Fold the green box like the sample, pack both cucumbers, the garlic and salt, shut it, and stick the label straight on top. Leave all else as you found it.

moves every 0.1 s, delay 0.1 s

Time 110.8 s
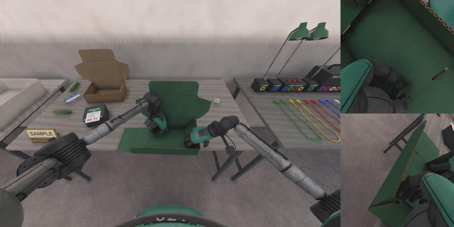C546 R534638325503599512400503500076t515501624i521593625m504591625r488593622l473591609e601588253 L477638348447584509416447507023t523455622i524435623m500398624r487393622l472397603e430578286 E500543

Rm500499501
Rm500500501
Rt500503500i500499500m500499501r499498500l500497501
R500503501t500508500r499493500l500492501
R499504500500500499500t500512500i499500500m500499500r500489500l500489500
R498504500t500511500m500500499r500489500l499493499
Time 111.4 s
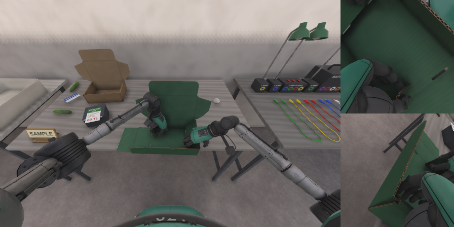C546 R533638325503599513400504500070t515506624i521593625m504590626r487588622l473583611e601588253 L477638348447584509416446507023t523455622i524435623m500398624r487393622l472397603e430578286 E500543

R497502501500499499500t500511500r500488500
R497501502t500510500m500501500r500502499l499494499
R498501503501500500500t500509500i501500500l500489500
R498501503t500509500l500494500
R497501502501500500500t500500499i500497500m500498500r500502500l500511501
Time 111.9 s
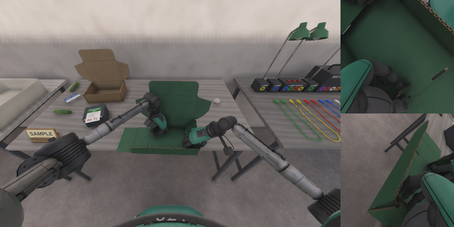C546 R532639325504599514400505499055t515522625i521593625m504591625r487584621l472570609e600588253 L477638348447584509416446507023t523455622i524435623m500398625r487393622l472397603e430578286 E500543

R496501502501499500500t501502499i500495501m500497500l500518500
R496501502t501505498i500493500m500495500r500499500l501513499
R497501503t501509498i500495500m500496500l501504499
R498501503t500510498m500497500r500498500
R499502503502499500500t500512498i500497500m500497500l500499500
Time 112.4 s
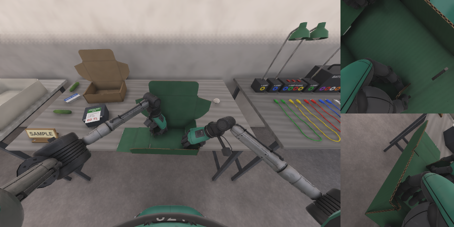C546 R530639326505599515400505499050t516523624i521588625m504586625r487585621l473586609e599589253 L476638348447584509416446507023t523455622i524435623m500398625r487393622l472397603e430578286 E500543

R501502503503498500500t500513498i500496501r500498500
R502503503503496501500t499514497i500496500r500498500l500499500
R503504504503496501500t499514497i500495500m500498500r500498500l500499500
R503505504504496501500t499514497i500494500m500497500r500498500
R503505505504495500500t498513497i500493500r500498500l500499500
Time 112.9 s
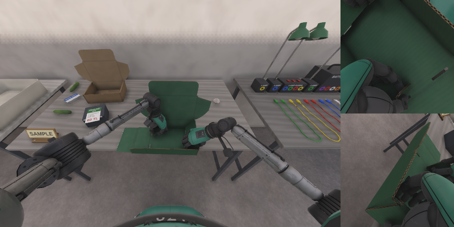C546 R532640326503598520400505494043t517528623i521587626m504584625r487582621l473585609e601588252 L476638348447584509416446507023t523455622i524435623m500398625r487393622l472397603e430578286 E500543

R503505505503495500500t498514497i499491500m500496500r500498500l500499500
R503505505503495500500t498514496i499490499m500496499r500497500l500498500
R503505505t497514496i499489500m500496499
R502504505502498500500t497515495i500488499m500495499r500497500l500498500
R502504505t497515495
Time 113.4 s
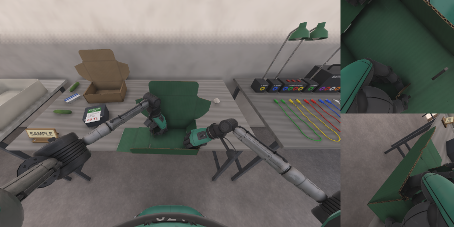C546 R533640327501597525401505488037t517531623i521586625m504581625r487578621l473582609e601588252 L476638348447584509416446507023t523455622i524435623m500398624r487393622l472397603e430578286 E500543

Rt497516495i500487499r501500500
Rt497517495i500486499m500495499r500501500 Lm509494501r501500499
R501503505500500500500m500494499
Rt496518494i499485499r500499500 Lm509493500r501500499
Lm509491499
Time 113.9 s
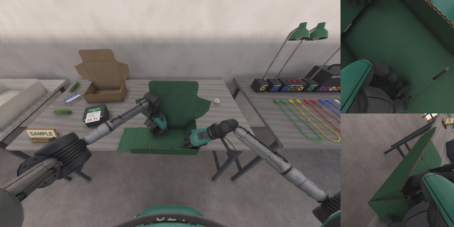C546 R533640327501597526401504487035t518533623i522585625m504581625r488578621l473581609e601588252 L477638348447584509416446506022t523454621i524434624m504400625r488393621l472397603e430578286 E500543

Rt496520493i499483499m501492499r500498500l500499500 Lm508488498
Lm507486498r499500501
Rt497522492i500482498r500501500
Lm493493501
Rt497523491i499481498m500491498r500502500 Lm491492500r498501502
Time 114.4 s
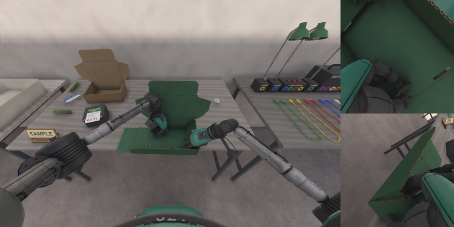C546 R533641327501597526401504487034t517533623i522585625m504581625r488577621l473580609e601588252 L477638348446583509417445506022t523454621i524434624m509399625r488393621l472397603e430578286 E500543

Rt497524490i499481498r500499500 Lm491491500r498502502
Lm491489499
Rt497526489i499480498m501491498r500497500 Lm492487498r499501500
Rt497527488i499479497m501490497r500501500 Lm495484497
hold
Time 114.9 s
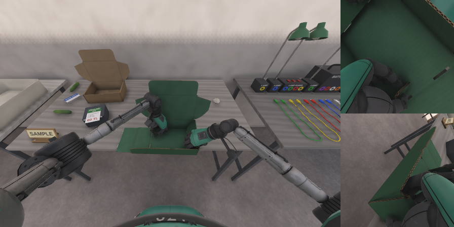C546 R533641327501597526401504487034t517534622i522584625m504580625r488575621l473580609e601588252 L477638348446584510416446507022t523453621i523434624m500399625r487393622l472397603e430578286 E500543

Lm506493501r501500499
Lm509492500r502500499
Rr500498500
R499503504 Lm509489499r500499500
Lm509487498
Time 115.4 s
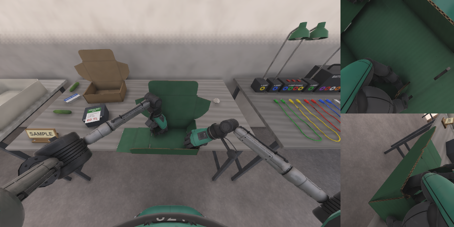C546 R533641327501597526401504487033t517534622i522584625m504580625r488576621l473580609e601588251 L477638348446583509417445506022t523453621i524433624m504400625r488393621l472397603e430578286 E500543

Rt496526489r500502500 Lm509486497r499500501
hold
Lm495494501
Rt497522491i500482498m501491498r500499500 Lm491495501r498501501
R494498508504503500500t498510497i500492500m500496500r500499500 Lr498502501
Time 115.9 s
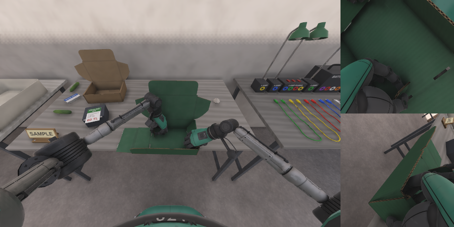C546 R533641327501597526401504488033t517534622i522584625m504580625r488577621l473580609e601588252 L477638348446584510417445506022t523453621i523433624m507399625r488393622l472397603e430578286 E500543

R489492513510508500500t500499500i500501500m500501500 Lm491493500
R487489517515509500500r500502500l500501500 Lm492490499r499501500
R489488518517506499500t497502499i499504500m500504500r500503500l500503500 Lm494487498r499500500
R492490517518502498500t496505498i500503500m500504500r500504500l500504500
R495492516519499498500t496506498i500504500m500505500r500504500l501502500 Lm505491500r501499500
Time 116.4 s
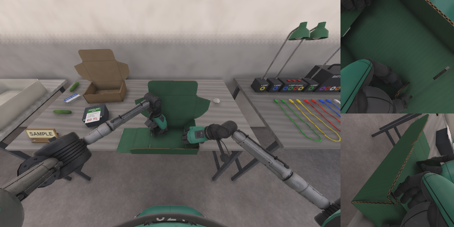C546 R530636334506588546400508499050t521520625i521588625m504582625r488580621l473583609e601589248 L476638348446584510417445507022t523453621i523433624m501400625r486394621l472397603e430578286 E500543

R497494516520498498500t495509498i500504500m500502500r500502500l500502500 Lm509489499r502499500
R498496516519498497500t494512497m500499500l500499500 Lm509488499r503498500
R498502514516498497500t494514497m500497500l500498500 Lm509486498r503498500
R497508510513498496500t494500500m500497501l500499500 Lm508484497r502497500
R497509506508499497500t496501500i499497500m500500501r500501500l500501500 Lm505484497r501497499
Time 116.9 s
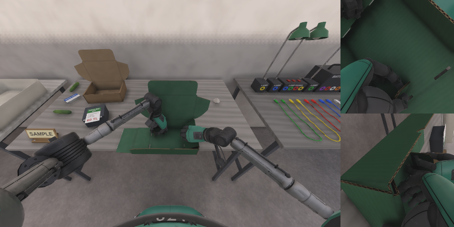C546 R530636341509570571401513500053t516519624i521592625m504582625r488582621l473583609e601590244 L476638348446583509417445505023t524453621i524433624m508399625r489393622l472397603e430578286 E500543

Rt499507499i499494500m499500500
Rt502516497i500493500m500498499
Rt503518497i500494501 Lm494496501r499500500
Rt502513498i500497501m500499500 Lm491497502r498501500
Rt502508499i500501500m500501500 Lr497501500
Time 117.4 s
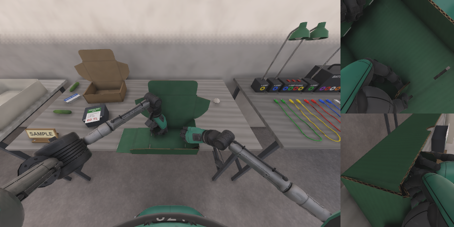C546 R530636341510569572401514500048t516520624i521587626m504581625r488582621l473584609e600591243 L477638348446584509417445506022t523454621i523433624m506399625r488394622l472397603e430578286 E500543

Rt502506500 Lm491495501r497500499
R497502501501499500500t502503500i500502500m500502501 Lm492491500r497499500
R498502502504499500500t501503500 Lm493488498r498498500
R499503502507498500500t500503499
R499504502508498500500t501507499 Lm507488499r504498500
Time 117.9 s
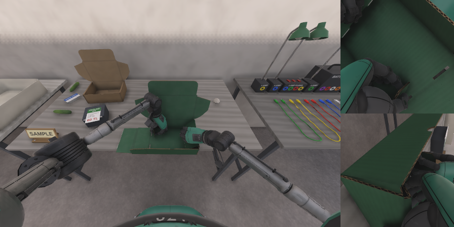C546 R530636341509565575401514499054t518518624i521590626m504583626r488582621l473584609e601591242 L476638348446583509417445507021t523453621i523433624m499401625r486394621l472397603e430578286 E500543

R499505501508499500500t501513498i500497500m500499499 Lm508486498r505498501
R499506501508499500500t500519497i500493500m500497499 Lm509483497r507499501
R499506501508499500500t500520496i500492500m500496499 Lm509484497
Rt499516497i500495500m500498500 Lm508484496r505497499
Rt499509498i500499500m500501500 Lm505484496r503496497
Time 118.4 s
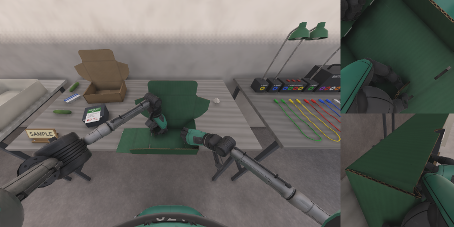C546 R530636342508557582401515499045t519522624i521586626m504580625r488582621l473584609e602591240 L476638348446583510417445505023t524453621i524433624m507398624r490394623l472397603e430578286 E500543

Rt498505499i500502500
Rt498503500i500503500m500503501
Rt498502500i500503500 Lm492500503r493500500
Rt498501500m500502500 Lm492504504r491501501
R497506501 Lm492507504r491502502
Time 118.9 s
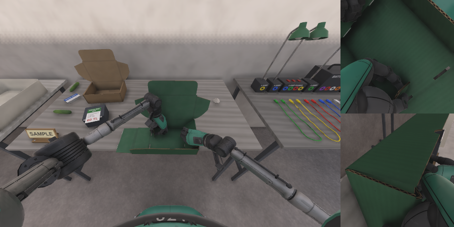C546 R530636342507557582401514498052t518519624i520589626m504583625r488582621l473584609e602590240 L476638348446583509417445506022t523453621i523433624m504400625r487393621l472397603e430578286 E500543

R497506501502501500500t499503500 Lm492503503r492501502
Rt501508499i500498500m500499500 Lm495494501r494501502
Rt501513498i500496500m500497500 Lm501485498r496498501
Rt502515497i500495500 Lm508487497r505497498
R497508501t501513498i500496500 Lm508487497r509494496
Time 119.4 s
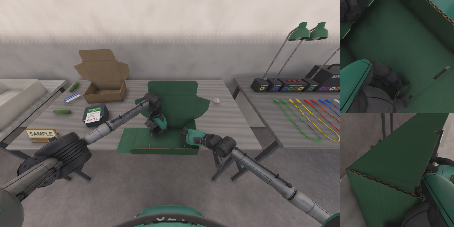C546 R530636342506557582401514498049t517520624i520588626m504581625r488582621l473584609e602590240 L476638348446583510417445506021t524453621i524433624m500402627r484395623l471397603e430578286 E500543

R497510501502503500500t501509499i500499500m500501500 Lm509485497r509493495
R496511502501504500500t498506499i501500500 Lm509484497r509493495
R496512502501505500500t498503500i501501500m500502500 Lm509484497r504495497
R495513503502507500500t499502500i501501500m500502500 Lm507484497r499498500
R495514504503508500500t500501500
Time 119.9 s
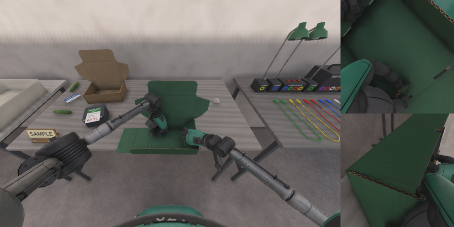C546 R530636342510558581401514502051t514520624i521589625m504583625r488582621l473584609e600592239 L476638348445583509417445505022t524453621i524433624m508400625r494390618l471397603e430578286 E500543

R494514504503509499500t501501500i500501500
R494515504503509499500t502503500 Lm491492500r491506505
R494514504504508499500t503509500i500497501m500499500 Lm491491500
Rt503515499i500493501m500497500 Lm491490499r491507505
R493514504t504522496i500489500m500495499 Lm490489498r492507503
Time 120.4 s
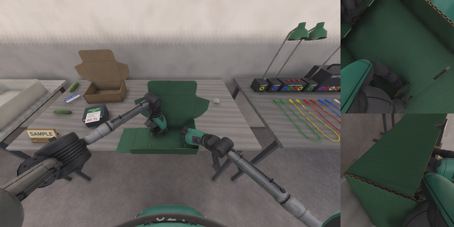C546 R530637343514558580401513507051t512521623i521590626m504582625r488582621l473584609e597594238 L476638349446584510417445506022t523453621i523433624m503399625r489394623l471397603e429578286 E500543

Lm492487498r492506502
Rt503509499i500495500m500499500 Lm494486497r493502499
Rt503504500i500498500m500502501 Lm505495501r504494497
R492513503504504499500t503501501i500501500m500504501 Lm508495501
R492510503504502499500t503499501i500502500
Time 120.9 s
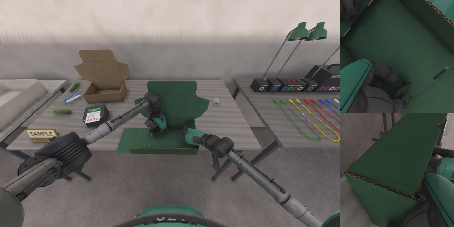C546 R530637343514559580401513507045t513524623i520587626m504581625r488582621l473584609e597594238 L476638349445583509417445506022t523454621i523433624m502400625r486395622l471397603e430578287 E500543

R493507503t503498501e485510490 Lm509493500r503496499
R493503504504505499500t502499501i501502500m500502500e478515486 Lm508490499r504495498
R493501505504509499500t502499500 Lm506488499r504493497
R493499506504513498500t501501500
R494499506503515498500t501506500i500498500m500499500
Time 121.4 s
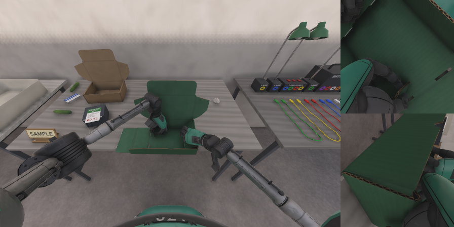C546 R530635343519557580402513514054t514518624i521590625m504584625r488582621l473584609e593597234 L476638348445583509417444505022t524454621i523433624m509400625r490393621l471397603e430578286 E500543

R494501506502514499500t501512499i500495501m500498500
R495505504502512499500t502518497i500491500m500496499
R496509503t502514497i500493500 Lm493492500r496501501
R497511501501505499500t502510499m500497500r500498500l500499500 Lm491490499r494502502
Rt503506500i500498500r500497500l500497500 Lm491488498r492503503
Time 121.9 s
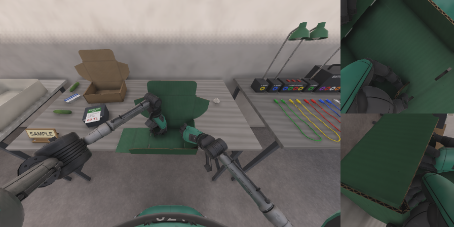C546 R530634344527557578404514524042t512525623i521584626m504580624r488582621l473584609e584602232 L476638348445583510417445506022t523453621i523433624m506400625r489393621l471397603e430578286 E500543

Rt503503501i500499500m500500501 Lm490486497r492504503
Rt503502501i500501500r500498500 Lm492484497r492503502
Rt503502501 Lm495484496r494500500
Rt504502500
Rt504502500i500501500 Lm505496502r507495497
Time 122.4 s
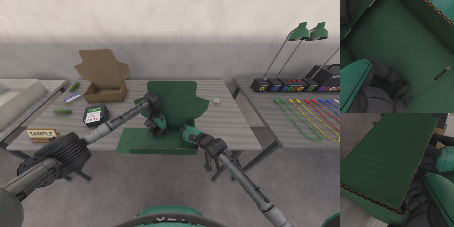C546 R530635344528557577404514524046t511521624i521585626m504580625r488579621l473581609e584602232 L476638348446583510417445507023t523453621i523433624m500398623r483396623l471397603e430578286 E500543

Ri500497500m500498500 Lm508498502r509493495
Ri501487500m500491501 Lm508500503r509493495
Rm499492502 Lm508497502r508493496
Rm499491501 Lm507493500r503496499
Rm500489500 Lm504487498r497501502
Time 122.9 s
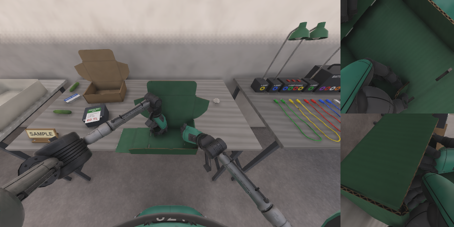C546 R530635344528557577404514524039t511520624i522578626m503570627r488579621l473581609e584602231 L476638348445583509417445505021t524453621i523433624m509402626r493390619l471397603e430578286 E500543

Rm501489498
R498509502m501488498 Lm491485498r491507505
Rm501488496 Lm491483497r491507505
Lm491484497
Lm490484496r492507503
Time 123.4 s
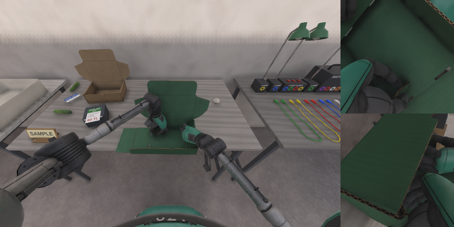C546 R529635344528557577404514524034t512519624i522573626m504563627r488579621l473581609e583602232 L476638348446584510417445507022t523453621i523433624m505399625r486395623l471397603e430578286 E500543

Lm490484496r494505501
Lm491484496r496501499
Lm502496502r507493496
Lm505499502r506494497
Rt501500500i499511500m500510500 Lm508500503r504496499
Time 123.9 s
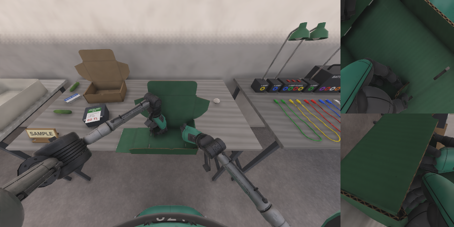C546 R529635344528557577404514525034t512519624i522573626m504563627r488579621l473581609e583602231 L476638348446583510417445506022t524453621i523433624m503400624r487394621l471397603e430578286 E500543

Rt500499500m500509499 Lm508498502r502497500
Rt500501500m501508499 Lm507494501r501495499
R501509501t502502500m501509499 Lm503488499r501494499
Rm501512500
Rm500511501
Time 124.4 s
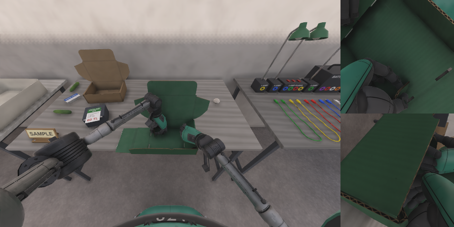C546 R529635344529557577404514526048t509517623i520584626m505578625r488579621l473581609e582603231 L476638348445583510417445505021t524453621i523433624m508401626r489394622l471397603e430578286 E500543

Ri501501500m499502502
Ri502501499m499496501 Lm491486498r498499499
Lm491483497r497499498
Lm491484497r497499498
Lm491484497r498499499
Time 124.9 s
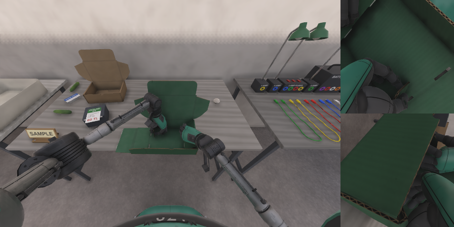C546 R529635344529557577405515526049t509517623i522585625m504578627r488579621l473581609e582603231 L476638348445583509417445506022t523453621i523433624m506400625r486393620l471397603e430578286 E500543

Ri499499501 Lm490484497r500499500
Ri497498501 Lm490484497r502500501
Ri497496501
R501509501502501500500i497497501 Lm504493501r503501502
R501510501502502500500i499498501 Lm508493501r505502502
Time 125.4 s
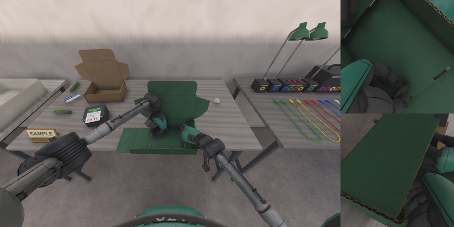C546 R529635344530557577405515526048t509517623i519583626m504578627r488579621l473581609e582603231 L476638348446583510417445506022t523453621i523433624m501399625r487393621l471397603e430578286 E500543

R501511502502504500500i501500500 Lm509492500r505503502
R501512502502505500500i504502499 Lm509488499r504501501
Ri506504498 Lm508485497r502498500
Ri506505498 Lm505484497r499495498
hold
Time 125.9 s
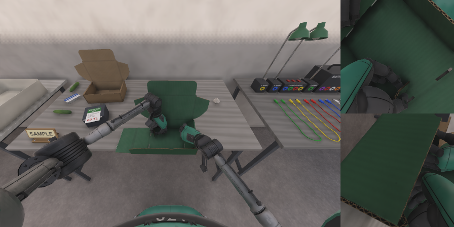C546 R529635344533557575406515530050t508517623i524586625m504578627r488579621l473581609e579604230 L477638348445583510417445505022t524453621i524433624m508399625r490395623l471397603e430578286 E500543

Ri498500500
Ri496497501 Lm494494501r497498499
Ri496503501m500508499 Lm491495501r495498498
Ri498505501 Lr494497498
Rt504503501i499506501m500506499 Lm491494501r495496498
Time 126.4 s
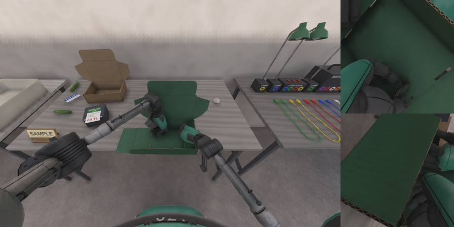C546 R529635344533557575406515530056t508516623i521590625m504585626r488579621l473581609e578604230 L476638348446583509417445507022t524453621i523433624m504400625r485393621l471397603e430578286 E500543

Ri500504500 Lm491492500r498496499
Lm493490499r501496500
hold
Lm507490500r504501501
Lm508488499r506501501
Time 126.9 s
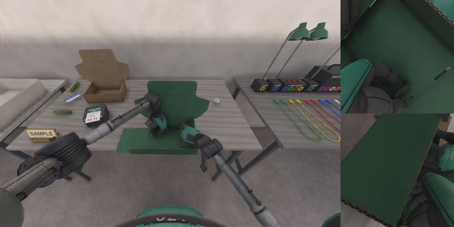C546 R529635344533557575406515530059t507515623i521593625m504585626r488579621l473581609e578604230 L476638348446583510417445506022t524453621i523433624m500400625r486393621l471397603e430578286 E500543

Lm509485498r508501501
Lm509484497r507500501
Lm509484497r504499500
Lm508484496r499497499
hold
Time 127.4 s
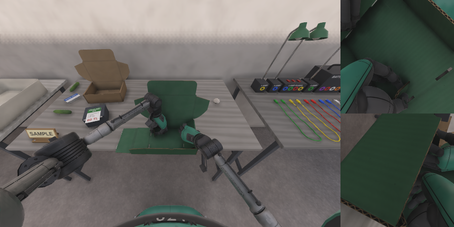C546 R529635344533557575406515530059t507515623i521593625m504585626r488579621l473581609e578604230 L476638348445583510417445505023t524453621i524433624m508398624r492394623l471397603e430578286 E500543

hold
hold
hold
R501511502
R501512502
hold
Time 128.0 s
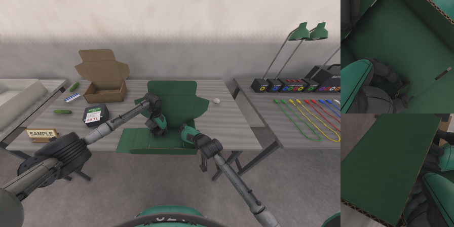C546 R529635344533557575406515530059t507515623i521593625m504585626r488579621l473581609e578604230 L476638348445583510417445505024t524453621i524433624m510396623r491394622l471397603e430578286 E500543

R501513501 Lm492501503r494498498
Lm492504504r491498498
Lm492507504r490497497
Lm492503503r493497498
Lm493496501r498496499
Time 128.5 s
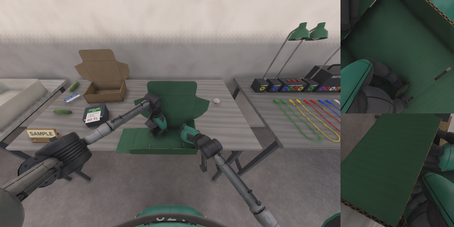C546 R529635344533557575406515530059t506515623i521593625m504585626r488579621l473581609e578604230 L476638348445583509417445506020t524454621i523433624m502405627r482394620l471397603e430578286 E500543

Lm495487499r504499501
hold
R501513502 Lm508485498r509503503
R500514502 Lm508484498r509505503
R500515502 Lm508483497r509505503
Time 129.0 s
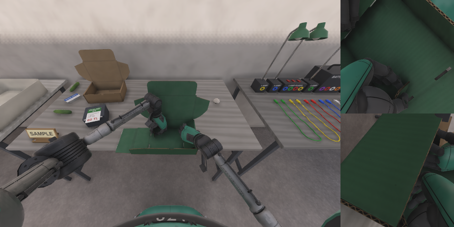C546 R529636344533557575406515530060t506515623i521593625m504585626r488579621l473581609e578604230 L476638348445583510417445505021t524453621i524433624m502403627r489396623l471397603e430578286 E500543

R500516502 Lm509483497r507501501
Lm509484497r503496499
Lm508484497r498492496
hold
hold
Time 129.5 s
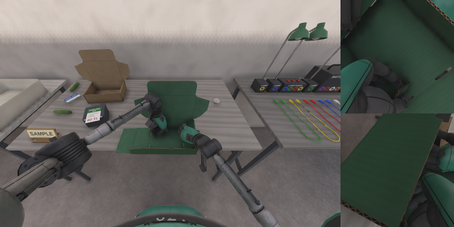C546 R529636344533557575406516530061t505513623i521593625m504585626r488579621l473581609e578604231 L476638348445583510417444505022t524453621i524433624m508401625r491394622l471397603e430578286 E500543

Ri500488500m500488500
Ri500484500m500489500
Ri500484500m500489500
Ri500485499m500491500
Ri500486499
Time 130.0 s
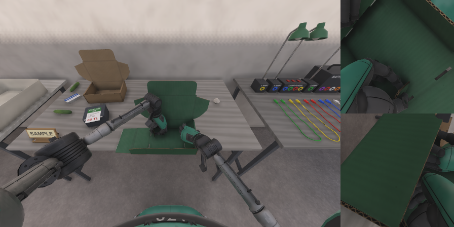C546 R529636344533557575406515530047t505513623i521577625m504572626r488579621l473581609e578604231 L476638348445583510417445505022t524453621i524433624m510400625r490393621l471397603e430578286 E500543

Ri500486498
Ri500487498
Ri500489498
Ri499493499
hold
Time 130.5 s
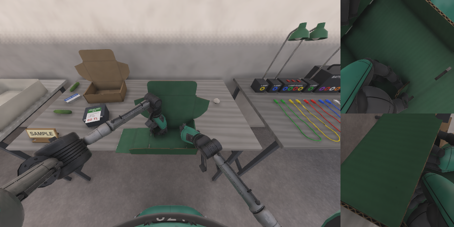C546 R529636344533557575406515530040t504512623i521565625m504568626r488579621l473581609e578604231 L476638348445583510417445505022t524453621i524433624m510400625r490393621l471397603e430578286 E500543

hold
Ri501490499m500490500
Ri501487496m500485494
Rm500485493
Rm501486492
Rm501488493
